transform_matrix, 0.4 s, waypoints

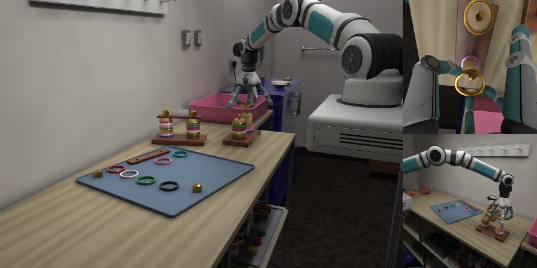R 552 -522 143, -1 1 -100, 74 -67 -1, 54, tips 0 -36 137, 106 -34 136, 20 28 135, -20 27 135, -100 -32 139. Base. Camera 36 965 443, 43 -86 -27, -89 -45 0
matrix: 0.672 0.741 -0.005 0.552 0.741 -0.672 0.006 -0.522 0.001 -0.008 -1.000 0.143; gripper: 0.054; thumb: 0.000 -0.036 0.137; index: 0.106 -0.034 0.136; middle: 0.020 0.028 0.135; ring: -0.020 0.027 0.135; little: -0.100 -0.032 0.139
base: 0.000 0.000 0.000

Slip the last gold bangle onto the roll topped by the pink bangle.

matrix: 0.672 0.741 -0.005 0.553 0.741 -0.672 0.005 -0.521 0.001 -0.007 -1.000 0.108; gripper: 0.039; thumb: 0.000 -0.033 0.136; middle: 0.019 0.025 0.134; ring: -0.020 0.025 0.134
